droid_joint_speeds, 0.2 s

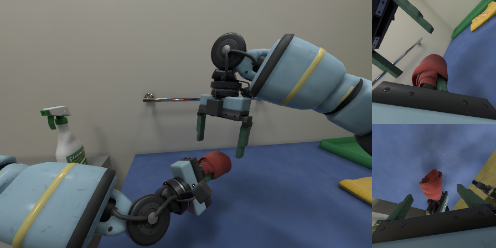R joints 153 25 -82 73 -68 111 112, 564 -138 218, -5 7 -100, -83 -56 0, 110. L joints 150 14 -117 111 -25 -43 -109, 564 -138 152, 56 -82 5, -34 -29 -89, 4. Torso joints 212. Base. Head -8 18. Camera 266 -13 373, 94 -13 -31, -14 -99 0

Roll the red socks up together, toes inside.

[-0.05, 0.03, -0.01, 0.08, -0.02, -0.06, 0.02, 0.04, -0.09, 0.03, 0.08, 0.00, 0.02, 0.00, 0.11, 1.00, 0.000, 0.000, 0.000, 0.00, 0.00, 0.00]
